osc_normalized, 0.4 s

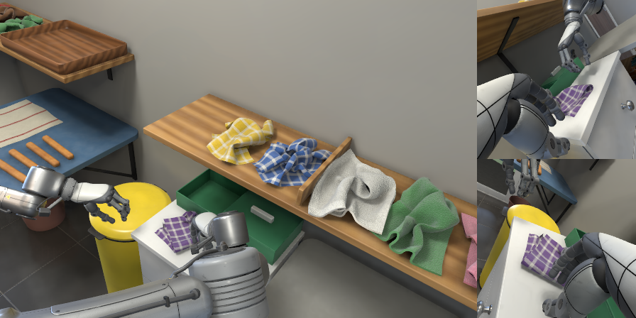R 691 -69 804, 3 10 -99, 34 93 11, 32, tips 15 27 134, 25 75 135, 7 75 136, -11 43 71. L 583 184 803, 34 -30 -89, -66 60 -46, 26, tips 15 -30 134, 25 -72 135, 7 -72 135, -11 -43 71. Base. Camera 211 -571 1637, 62 51 -60, 67 -74 7

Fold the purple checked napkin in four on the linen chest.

[0.012, 0.020, -0.003, 0.000, 0.000, 0.000, 0.49, 0.003, 0.027, 0.000, 0.000, -0.025, 0.000, 0.000, -0.024, 0.000, 0.000, 0.000, 0.000, 0.000, 0.000, 0.000, 0.000, 0.000, 0.000, 0.50, 0.000, 0.000, 0.000, 0.000, 0.000, 0.000, 0.000, 0.000, 0.000, 0.000, 0.000, 0.000, 0.000, 0.000, 0.000]
